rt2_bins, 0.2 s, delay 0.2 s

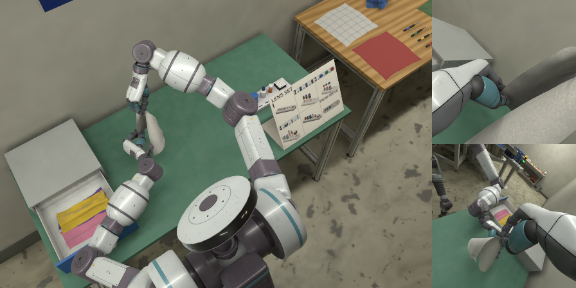R 805 -87 402, 0 -1 -100, -40 92 -1, 0, tips 24 55 150, 30 74 153, 7 56 152. L 843 -44 205, 69 -64 -34, -68 -73 0, 0, tips 20 -47 155, 30 -64 155, 6 -62 155. Base. Camera -260 201 1742, 46 -27 -85, -57 -82 -5

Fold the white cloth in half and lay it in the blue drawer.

0 128 128 128 128 128 128 255 128 128 128 128 128 128 128 128 128 128 128 128 128 128 128 255 128 128 128 128 128 128 128 128 128 128 128 128
